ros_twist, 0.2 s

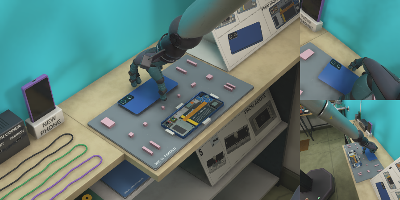R 712 -59 33, 0 0 -100, 99 11 0, 80, tips 15 -1 125, 24 94 126, 6 95 126, -10 40 66, -22 39 59. Camera -85 541 834, 61 -46 -64, -64 -76 -6

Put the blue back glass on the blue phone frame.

twist: {linear: {x: 0.015, y: 0.004, z: -0.019}, angular: {x: 0.00, y: 0.00, z: 0.00}}
gripper: {position: 0.080}
thumb: {thumb_x: 0.000, thumb_y: 0.000, thumb_z: 0.000}
index: {index_x: 0.000, index_y: 0.000, index_z: 0.000}
middle: {middle_x: 0.000, middle_y: 0.000, middle_z: 0.000}
ring: {ring_x: 0.000, ring_y: 0.000, ring_z: 0.000}
little: {little_x: 0.000, little_y: 0.000, little_z: 0.000}
